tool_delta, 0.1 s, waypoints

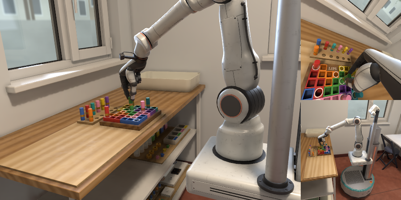R -113 313 1210, 1 100 -2, -57 2 82, 4, tips 22 48 176, 22 84 178, 9 64 89, -15 61 79, -31 60 72. Base. Camera 426, -1 27 96, 100 5 0

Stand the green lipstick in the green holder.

R499496507492500500496t501509497i501491497m500500500r500500500l501499501 B501499500
